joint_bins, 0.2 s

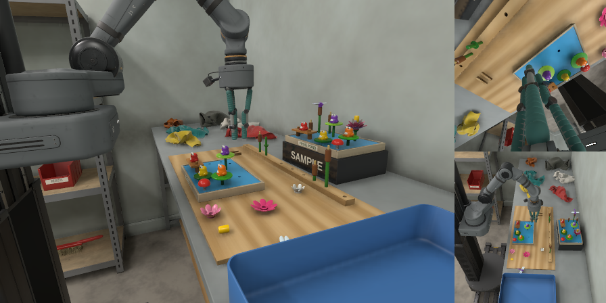R joints -62 66 30 107 -13 50 -21, 488 112 125, -1 0 -100, 7 -100 0, 22. Torso joints 763. Base. Camera 220 -595 279, 30 92 -26, 95 -32 -5

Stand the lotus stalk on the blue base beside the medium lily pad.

142 99 147 92 120 150 134 44 128 128 128 128
